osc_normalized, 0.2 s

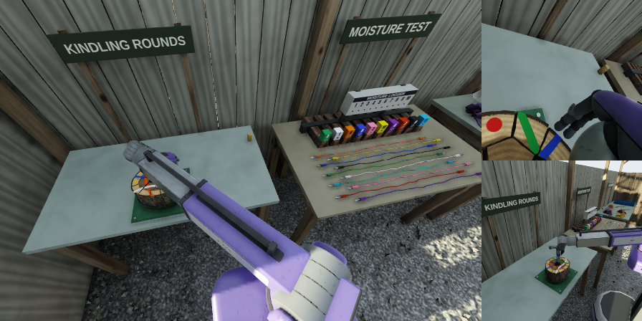R 653 374 139, -8 6 -99, 66 -75 -10, 45, tips 15 17 122, 24 78 123, 6 77 123, -8 32 78, -18 33 70. Base. Head -12 50. Camera 31 157 874, 63 -14 -77, -21 -98 0

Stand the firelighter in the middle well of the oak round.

[0.006, -0.010, 0.096, 0.000, 0.000, 0.000, 0.03, 0.000, 0.000, 0.000, 0.000, 0.000, 0.000, 0.000, 0.000, 0.000, 0.000, 0.000, 0.000, 0.000, 0.000, 0.000, 0.000, 0.000, 0.000, 0.000, 0.000]
